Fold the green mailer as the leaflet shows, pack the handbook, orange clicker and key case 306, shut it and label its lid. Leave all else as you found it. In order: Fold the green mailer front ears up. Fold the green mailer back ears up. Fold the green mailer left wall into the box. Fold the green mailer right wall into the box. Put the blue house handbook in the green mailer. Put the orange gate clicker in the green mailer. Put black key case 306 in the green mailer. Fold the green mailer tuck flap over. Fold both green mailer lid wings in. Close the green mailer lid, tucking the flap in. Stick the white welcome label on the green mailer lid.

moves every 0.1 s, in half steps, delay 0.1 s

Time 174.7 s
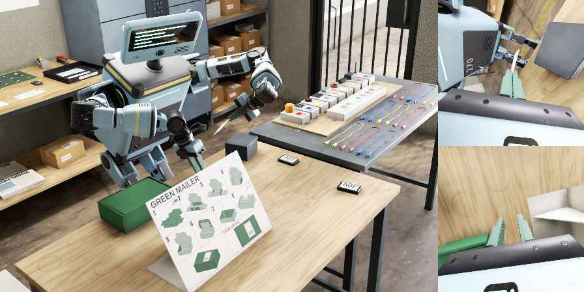C526 R471716646536593503573474436028e375652636 L498706739430562537555579471000e535657794

B478465498
B478464498
B477462498
B477462498
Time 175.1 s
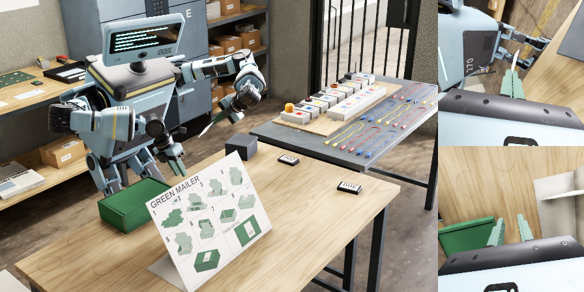C526 R453716641536593503572474436028e357652631 L481706733431562537555579471000e518657789

B476461498
B476461498
B476461498
B476461498
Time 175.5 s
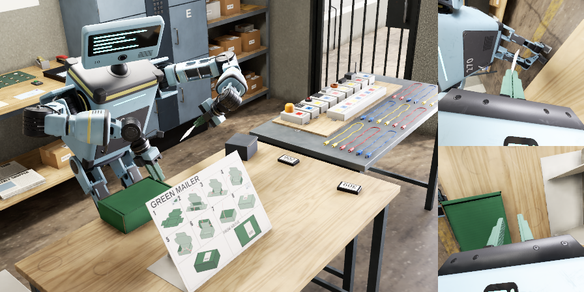C526 R433716635536593503572474435028e337652626 L461706727431562537554579471000e499657782

B477462498
B477463498
B478464498
B479465498
